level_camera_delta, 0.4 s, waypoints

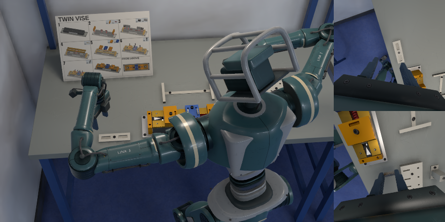R 311 1269 1235, 1 100 1, -7 -1 100, 29. L -260 1233 1034, 0 100 1, 42 -1 91, 61. Base. Camera 1409, 0 75 66, 100 1 0

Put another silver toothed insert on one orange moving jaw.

R403503448500500501490 L500500500 B500500500
